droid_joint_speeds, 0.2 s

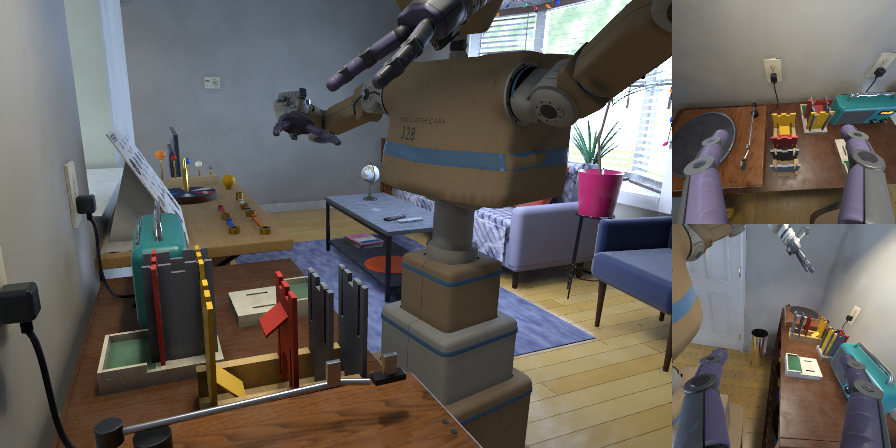R joints 7 70 7 135 -41 28 157, 315 -175 292, 22 95 -23, 97 -19 16, 126, tips 0 -74 146, 0 74 147. L joints 143 61 -109 107 -65 1 -142, 520 356 397, 77 -16 -62, -20 -98 1, 126, tips 0 75 146, 0 -74 147. Torso joints 474. Base. Camera 826 830 372, -49 -83 -25, -86 51 0

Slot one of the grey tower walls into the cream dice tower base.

[-0.01, 0.00, 0.07, 0.02, -0.01, 0.01, 0.03, 0.00, 0.000, 0.000, 0.000, 0.000, 0.000, 0.000, -0.10, 0.02, 0.22, 0.00, -0.13, -0.03, -0.02, 0.00, 0.000, 0.000, 0.000, 0.000, 0.000, 0.000, -0.087, 0.000, 0.000, 0.00]
